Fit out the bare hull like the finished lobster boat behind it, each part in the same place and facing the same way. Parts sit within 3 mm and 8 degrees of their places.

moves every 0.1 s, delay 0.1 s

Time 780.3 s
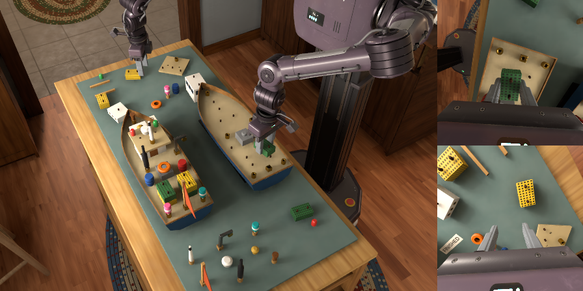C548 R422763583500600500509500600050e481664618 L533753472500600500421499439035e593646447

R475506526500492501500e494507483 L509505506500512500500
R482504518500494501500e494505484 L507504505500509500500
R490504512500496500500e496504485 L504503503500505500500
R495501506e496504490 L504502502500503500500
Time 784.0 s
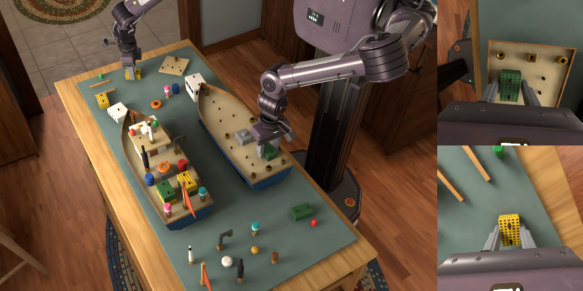C548 R412779592501600500499500600035e478674606 L535761474500600500413500452045e590650447

R502490499 L502490500
R504485498 L501482499500500500495
R507482496500501500500 L501475498
R512481489500503500500 L500474493
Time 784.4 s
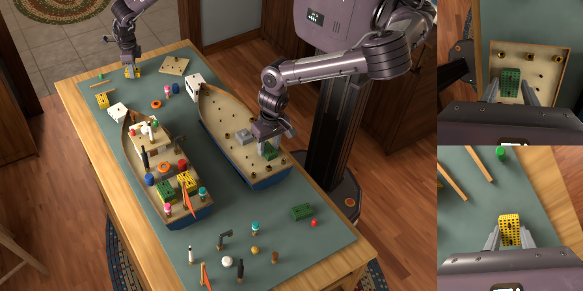C548 R413774592500600500499500600035e479670610 L535756474500600500413500452045e593646447

R520482479500505500500 L499481486
R527483470500507499500 L496491474
R532484464500509499500 L494500460e503498499
R534485462500509500500 L491507452e500505498
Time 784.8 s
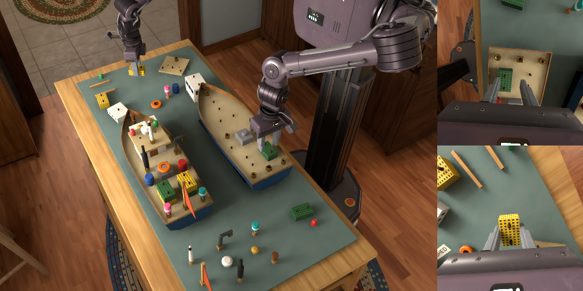C548 R422766582500600500508500600035e481666616 L533748465500600500412500452040e596643446

R534485462500509500500 L490511448e499516495
R534485462499509500500 L491514449e496520496
R535486463499510499500 L491514449e493521498
R535488463500510499500 L491513449e488522501
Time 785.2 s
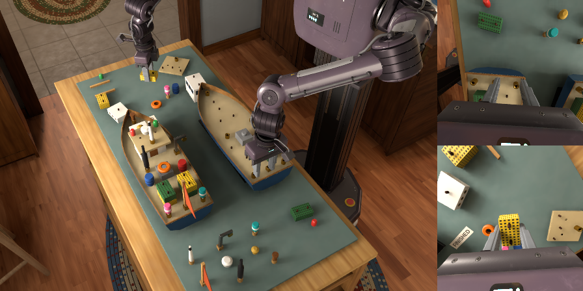C548 R436760564499600500522500598035e481665618 L529753442500600500413500452040e595651444

R534490462500509500500 L491513449e484525504
R535492461500509500500 L492513453e480524508
R535492461500510500500 L493511460e479524510
R535492461500510499500e493490472 L495508470e481523512
